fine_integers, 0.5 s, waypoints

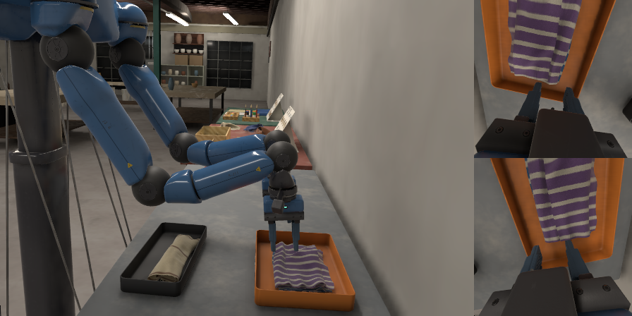R 596 -201 912, 9 0 -100, 100 0 9, 44. L 595 -15 910, 9 0 -100, -100 0 -9, 41. Base. Camera 510 -1145 1342, -4 97 -22, 100 5 4
59614,-20108,91184,21774,21780,992,4427,59469,-1516,91044,-21718,21761,-996,4146,0,0,0

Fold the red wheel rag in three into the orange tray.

59240,-20077,92641,21757,21772,894,4431,59113,-1529,92523,-21716,21762,-1002,4446,-2,10,-2
